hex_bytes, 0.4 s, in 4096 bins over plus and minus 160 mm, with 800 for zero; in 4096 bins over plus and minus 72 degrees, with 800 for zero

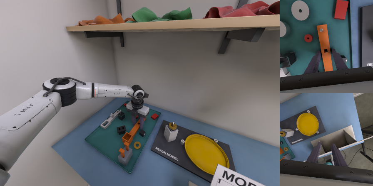R 367 207 65, 0 100 -1, 52 -1 -86, 40. L -13 511 406, 0 100 0, 87 0 -50, 45. Base. Camera 530, 0 54 84, 100 0 0

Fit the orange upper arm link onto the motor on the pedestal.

800800800800800800AF57FF7FC7B78027FF7F8FFF800800800
